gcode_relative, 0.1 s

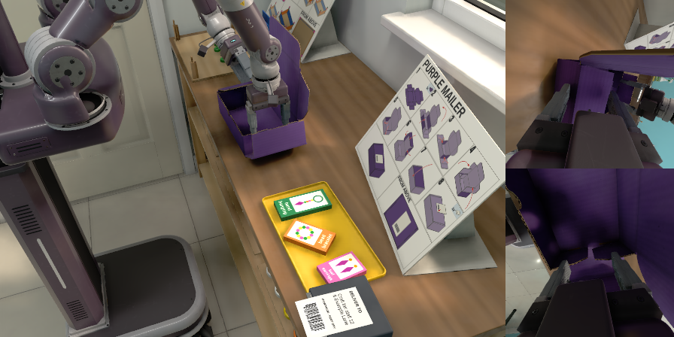R 490 -85 81, 1 0 -100, 100 1 1, 79. L 507 139 103, 27 -69 -67, 3 -69 72, 72. Base. Camera 179 -1038 793, 20 74 -65, 95 -31 -7

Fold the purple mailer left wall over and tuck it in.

T1 G91 G1 X0.0 Y0.0 Z0.0 A0.0 B0.0 C0.0 S79.9
T2 G91 G1 X-0.5 Y1.8 Z-1.7 A0.4 B0.2 C0.0 S65.4
